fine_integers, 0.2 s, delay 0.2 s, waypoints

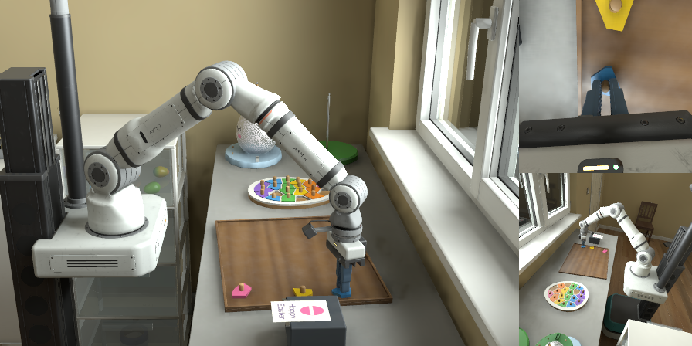R 623 -269 31, 0 0 -100, -28 96 0, 11. Camera 407 -1610 809, 2 94 -35, 100 -2 0
62304,-26903,3141,4359,-31078,10,1070

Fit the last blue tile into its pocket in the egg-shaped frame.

62336,-24904,6141,4361,-31090,16,0
